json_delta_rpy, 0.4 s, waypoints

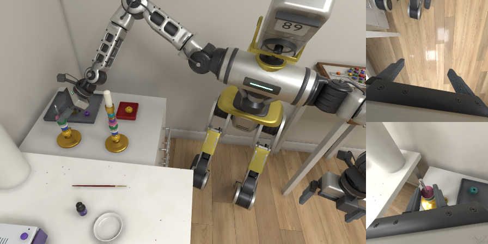R 366 -657 142, 61 -46 -64, -61 -80 0, 30. L 373 265 218, 0 0 -100, 0 100 0, 110. Base. Camera 789 -37 819, -65 -21 -73, -38 92 8

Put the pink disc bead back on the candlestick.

{"right": {"position": {"x": 0.2, "y": 0.1, "z": 0.0}, "rotation": {"roll": 0.1, "pitch": -0.2, "yaw": -0.9}, "grip": 0.42}, "left": {"position": {"x": 0.5, "y": -0.2, "z": 0.0}}}
